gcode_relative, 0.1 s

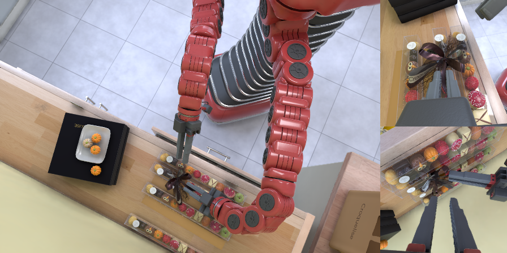R 493 489 132, 33 75 -57, -48 66 58, 21. L 496 585 66, 50 -52 -69, -72 -69 -1, 8. Camera 495 573 1029, -5 -19 -98, -97 24 1

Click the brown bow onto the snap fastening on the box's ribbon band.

T1 G91 G1 X-2.6 Y-6.3 Z5.4 A0.0 B0.0 C0.0 S27.1
T2 G91 G1 X-0.5 Y0.6 Z5.9 A0.0 B0.0 C0.0 S23.2
